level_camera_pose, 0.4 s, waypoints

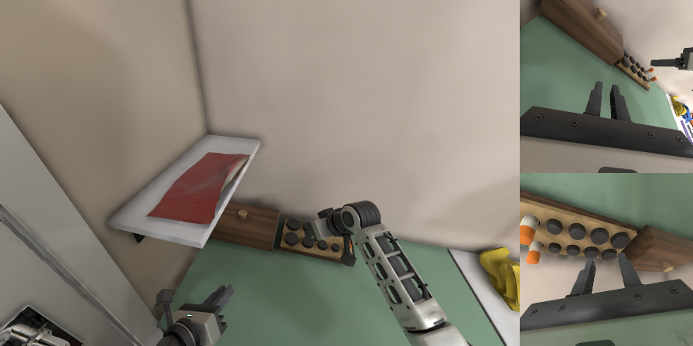R 170 495 404, -23 84 49, -93 -3 -37, 39. L -86 523 242, 45 37 81, 84 -49 -24, 15. Base. Head 0 34. Camera 615, 0 56 83, 100 0 0
R542624351477584549407497463039 L479631311545537581584451476015 B500500500 E500500

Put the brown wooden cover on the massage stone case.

R517623357461576552418498442044 L479631311545538581584451476015 E501500
